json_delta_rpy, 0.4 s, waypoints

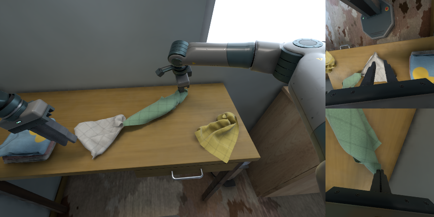R 717 -146 885, 31 -16 -94, 95 9 30, 2. L 431 292 945, -1 -38 -93, 0 93 -38, 30. Base. Head -5 49. Camera 133 -5 1422, 65 -5 -75, -8 -100 0

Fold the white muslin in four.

{"right": {"position": {"x": 2.2, "y": -2.4, "z": -20.7}, "rotation": {"roll": -0.5, "pitch": 0.6, "yaw": 0.5}, "grip": 0.00}, "left": {"position": {"x": -0.1, "y": 0.1, "z": 0.0}}, "head": {"pan": -0.1, "tilt": 0.0}}
